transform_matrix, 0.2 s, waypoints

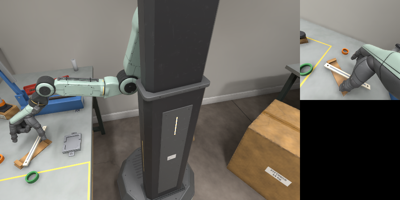R 50 604 868, -27 7 -96, 25 97 0, 70, tips 20 -3 149, 20 119 150, 8 52 90, -13 49 79. Base. Camera -605 271 1508, 72 -27 -65, -35 -94 0
matrix: -0.931 0.251 -0.265 0.050 0.240 0.968 0.073 0.604 0.275 0.004 -0.961 0.868; gripper: 0.070; thumb: 0.020 -0.003 0.149; index: 0.020 0.119 0.150; middle: 0.008 0.052 0.090; ring: -0.013 0.049 0.079
base: 0.000 0.000 0.000

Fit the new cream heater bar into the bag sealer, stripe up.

matrix: -0.933 0.251 -0.257 0.048 0.240 0.968 0.074 0.604 0.267 0.007 -0.964 0.863; gripper: 0.056; thumb: 0.020 0.008 0.149; index: 0.020 0.108 0.150; middle: 0.008 0.052 0.091; ring: -0.013 0.049 0.080
